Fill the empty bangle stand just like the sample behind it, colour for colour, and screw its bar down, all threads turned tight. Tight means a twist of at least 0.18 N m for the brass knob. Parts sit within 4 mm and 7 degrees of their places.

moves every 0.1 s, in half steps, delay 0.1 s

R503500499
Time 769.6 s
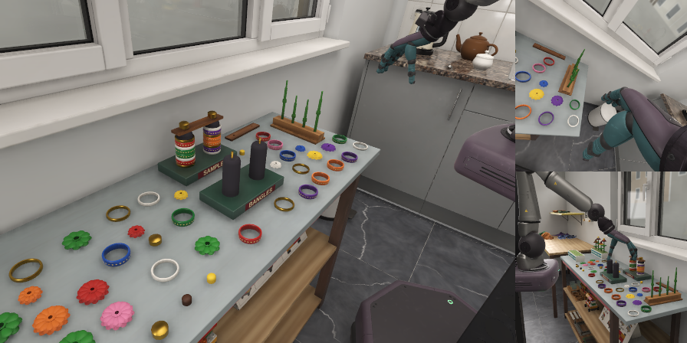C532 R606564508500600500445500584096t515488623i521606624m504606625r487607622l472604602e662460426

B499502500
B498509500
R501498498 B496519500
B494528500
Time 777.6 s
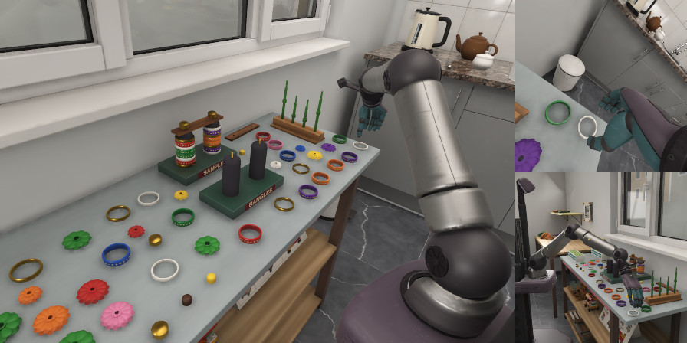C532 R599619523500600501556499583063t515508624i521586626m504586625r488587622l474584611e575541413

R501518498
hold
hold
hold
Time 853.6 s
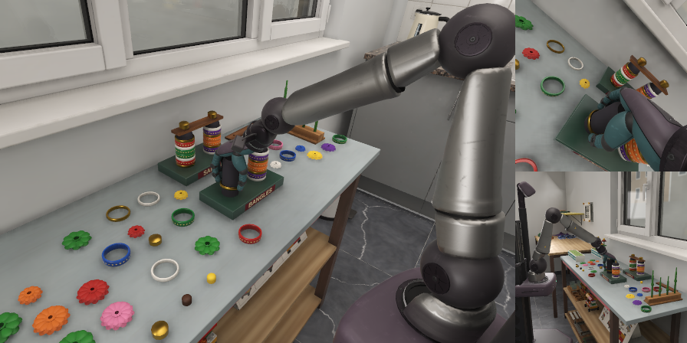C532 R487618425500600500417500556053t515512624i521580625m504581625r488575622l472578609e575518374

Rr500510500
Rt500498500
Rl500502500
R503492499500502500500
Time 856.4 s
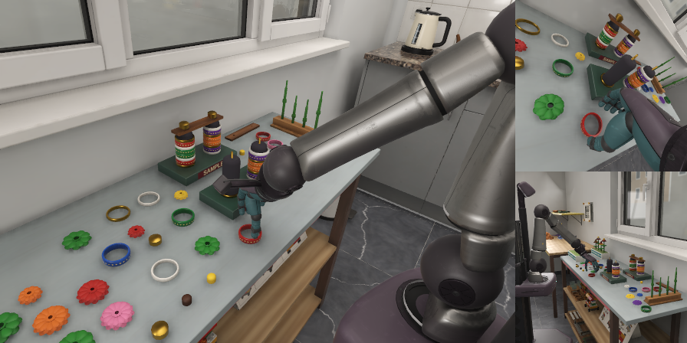C532 R501623394500600501468499595064t515507624i521586625m504586625r488586622l472589609e577513351

R502500501
hold
R502500501500502500500
hold
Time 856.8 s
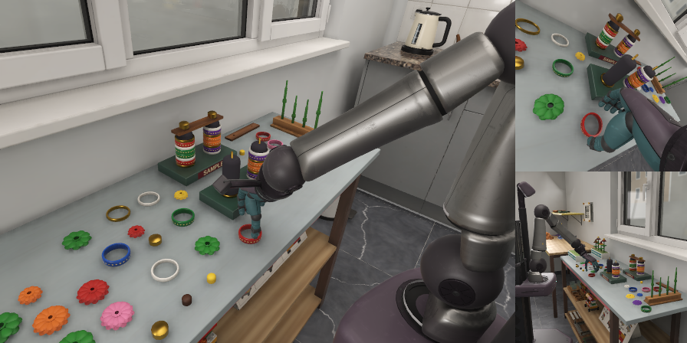C532 R501623394500600501468499595064t515507624i521586625m504586625r488586622l472589609e577513351

R502498501
hold
R502500501
R502506501
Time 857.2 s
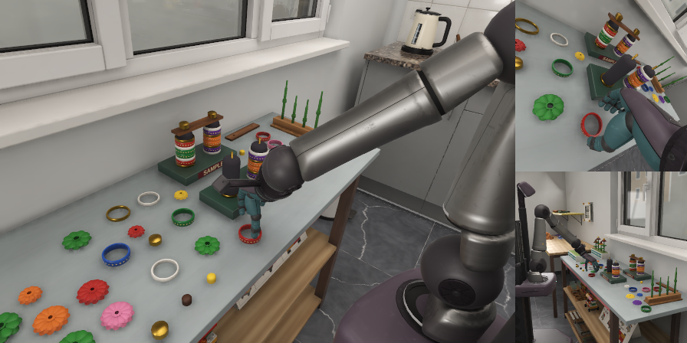C532 R501623394500600501469499595064t515507624i521586625m504586625r488586622l472589609e577513352

R503516499
R503528499
R503536499t500506500i500495500m500495500r500495500l500495500
R503536499t500510500l500490500
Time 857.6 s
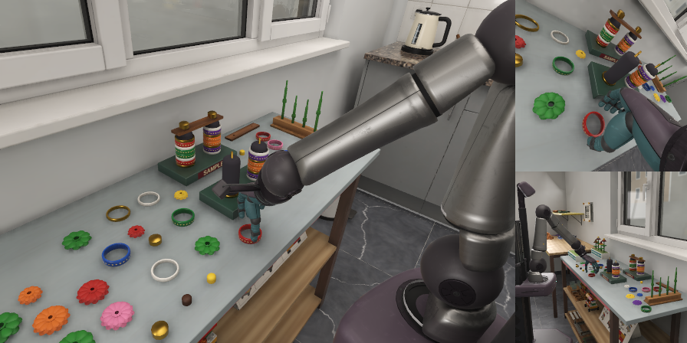C532 R501626394500600501469499595064t515507624i521586625m504586625r488586622l472588609e575513353

R501528498t500505500i500495500m500495500r500495500l500496500
R501516498t500504500i500495500m500495500r500495500l500497499
Rt500503500i500495500m500495500r500495500l500498500
Ri499499500m500499500r500495500l500496500
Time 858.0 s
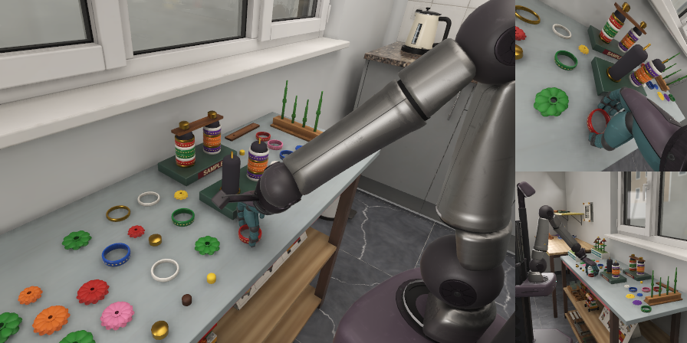C532 R501631394500600501469499595050t515514624i521579626m504580625r488579622l472581609e571514355

Rm500501500
Rt500505500i500499500m500499500r500497500l500497500
hold
R504492501500498500500i500497500
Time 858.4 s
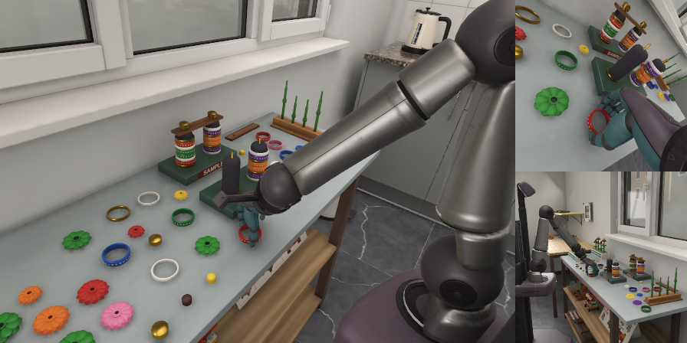C532 R501631394500600501469499595049t515516625i521579626m504580625r488575622l472577609e571514355

R504478501r499499500
R501450504500496500500m500497499
R496418511500494500500t500504499
R490394524500490500500
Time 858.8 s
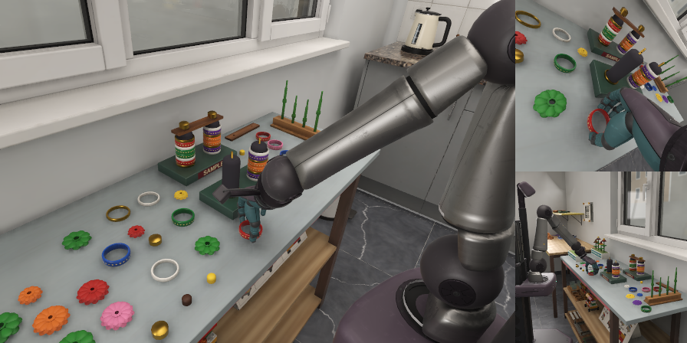C532 R501626394500600501468499595048t515515625i521578626m504579625r487574622l472576609e573514353

R485382539500488500500
R477380551500484500500
R473382561498484499500
R471388568498482499500
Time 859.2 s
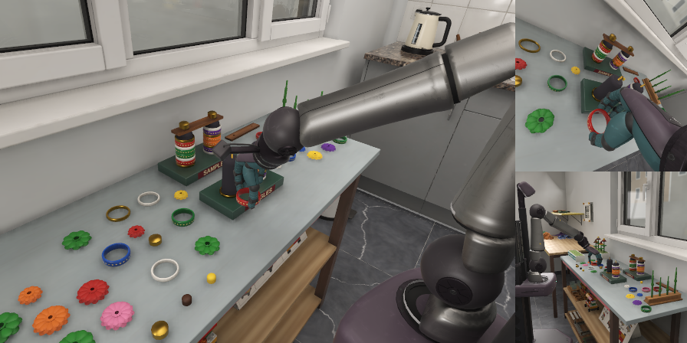C532 R498607401500600501461499592048t515515624i521578626m504579625r487574622l472576609e583512348

R469394574500482500500
R465420581500480500500
R462454589500482500500
R465488585500484500500
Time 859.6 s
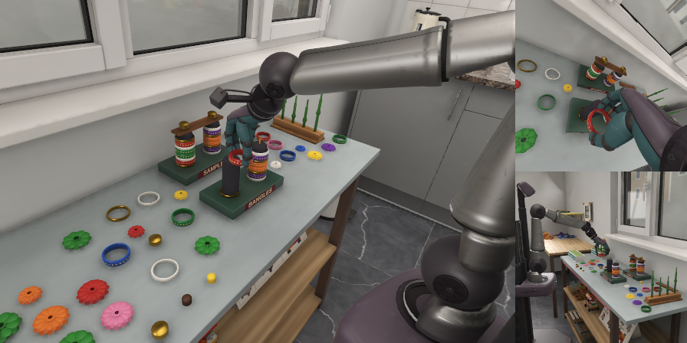C532 R492590414501600500451500587048t515515624i521578626m504579625r487574622l472576609e583512349

R473508567
R484512541501494503500
R494508519501496503500
hold
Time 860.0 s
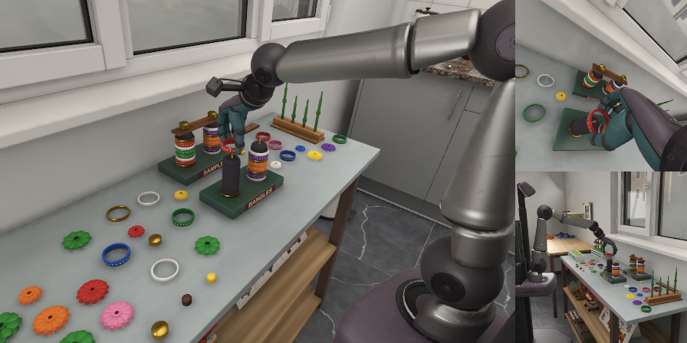C532 R487591425500600500446500584048t515515624i521578626m504579625r487574622l472576609e576514357

hold
hold
R502506501
R502516501
